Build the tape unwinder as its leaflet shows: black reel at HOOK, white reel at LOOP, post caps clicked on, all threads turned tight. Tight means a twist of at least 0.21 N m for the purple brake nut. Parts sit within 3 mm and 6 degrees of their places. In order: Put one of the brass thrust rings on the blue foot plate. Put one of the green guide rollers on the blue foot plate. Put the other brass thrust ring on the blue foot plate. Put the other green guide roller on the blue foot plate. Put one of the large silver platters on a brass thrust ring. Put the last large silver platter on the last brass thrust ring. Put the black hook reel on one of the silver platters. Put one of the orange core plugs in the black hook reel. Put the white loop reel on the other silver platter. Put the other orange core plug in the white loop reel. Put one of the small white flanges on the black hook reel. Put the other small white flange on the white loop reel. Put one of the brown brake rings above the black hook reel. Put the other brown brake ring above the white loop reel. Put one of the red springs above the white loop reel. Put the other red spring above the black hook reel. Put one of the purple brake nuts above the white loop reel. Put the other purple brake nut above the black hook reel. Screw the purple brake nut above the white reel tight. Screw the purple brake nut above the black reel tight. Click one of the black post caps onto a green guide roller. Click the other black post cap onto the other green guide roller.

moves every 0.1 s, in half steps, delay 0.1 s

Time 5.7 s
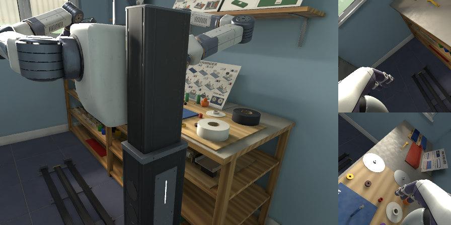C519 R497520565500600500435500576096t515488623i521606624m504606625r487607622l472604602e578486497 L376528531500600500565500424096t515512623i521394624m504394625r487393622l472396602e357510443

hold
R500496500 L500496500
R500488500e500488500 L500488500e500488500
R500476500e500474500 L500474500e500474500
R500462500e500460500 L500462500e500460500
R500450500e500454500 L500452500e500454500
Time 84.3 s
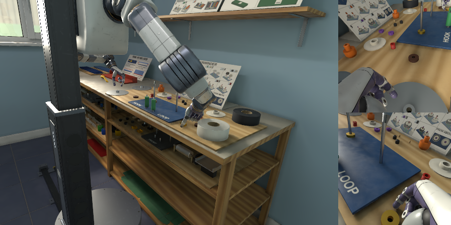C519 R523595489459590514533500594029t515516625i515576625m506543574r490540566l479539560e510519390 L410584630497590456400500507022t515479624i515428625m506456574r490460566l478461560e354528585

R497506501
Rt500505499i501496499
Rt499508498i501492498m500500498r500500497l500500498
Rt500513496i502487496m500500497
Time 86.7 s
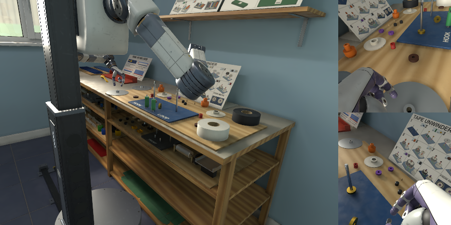C519 R516556529459590514533501594009t515530624i515564625m507543573r490540565l479539558e523531418 L410584631497590456400500508022t515479624i515428625m506456574r490460566l478461560e354528585

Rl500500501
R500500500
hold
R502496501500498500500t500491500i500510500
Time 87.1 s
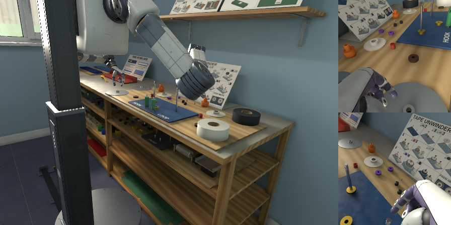C519 R516556529459590514533500594011t515528625i515565625m507543574r490540566l479539560e522531418 L410584630497590456400500507022t515479624i515428625m506456574r490460566l478461560e354528585

R507484499500496500500t500488500i500512500
R505482503500490500500i500510500
R488498514500478500500
R470520527500466500500
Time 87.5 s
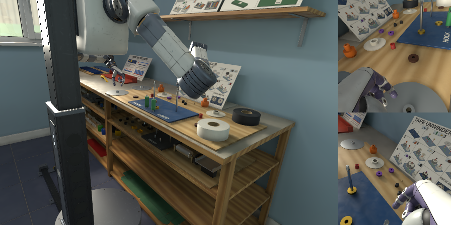C519 R516553529458590512529500596028t515517625i515576625m507544574r490540566l479539560e524530419 L410584630497590456400500507022t515479624i515428625m506456574r490460566l478461560e354528585

R460534533500458500500
R461540532500458500500
R460540529500458500500
R463540528500458500500
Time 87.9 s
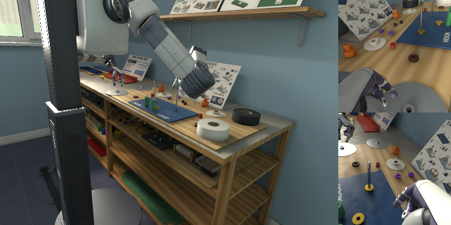C519 R508561535456590499498501600029t515516625i515577625m507544574r490540566l479539560e525533431 L410584630497590456400500508022t515479624i515428625m506456574r490460566l478461560e354528585

R462538530500456500500
R462538530500456500500
R462536530502458501500
R463538528502458501500
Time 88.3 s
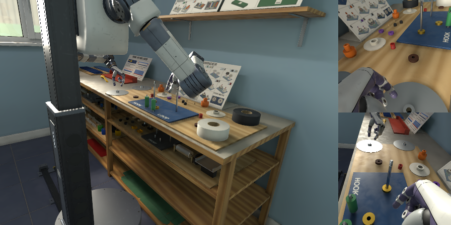C519 R501567540458590487472500596029t515516625i515577625m507544574r490540566l479539560e525535441 L410584630497590456400500508022t515479624i515428625m506456574r490460566l478461560e354528585

R462542525500458500500
R461544523500460500500
R461548518500462500500
R468546510500468500500
